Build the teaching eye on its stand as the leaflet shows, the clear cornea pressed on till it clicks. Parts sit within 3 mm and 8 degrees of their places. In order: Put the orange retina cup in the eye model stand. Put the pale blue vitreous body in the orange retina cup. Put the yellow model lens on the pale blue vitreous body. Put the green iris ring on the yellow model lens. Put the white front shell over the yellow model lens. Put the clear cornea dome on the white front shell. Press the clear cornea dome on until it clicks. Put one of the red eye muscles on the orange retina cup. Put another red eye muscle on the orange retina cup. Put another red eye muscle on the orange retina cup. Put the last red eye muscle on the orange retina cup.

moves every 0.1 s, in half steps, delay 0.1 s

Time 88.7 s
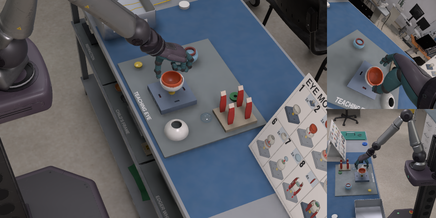C548 R506790553500600499592500539074t515502624i524592625m507592625r490541564l479539559e429670519

hold
R497498499
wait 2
Ri499500500m499499500
Rt500496500i498504500m499487497
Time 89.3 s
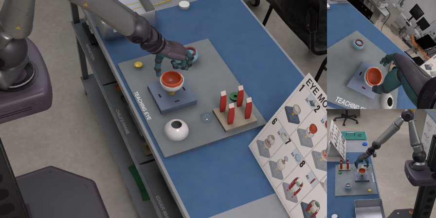C548 R506789553500600500592500539074t515502624i524592625m507592625r490541566l478539559e428670519

Rt500491500i495509500m498465482
Rt500488499i493512499m499458463
Rt500490498i493509498m501468455
hold
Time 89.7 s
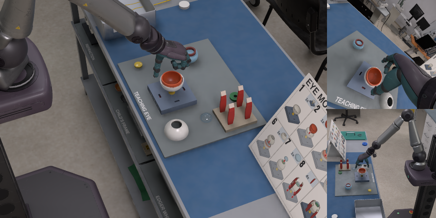C548 R506789553500600500592500539070t515492624i518603625m505551598r490541566l478539559e428670519

hold
Rm500499495
Rt500499500m500500498
hold
hold
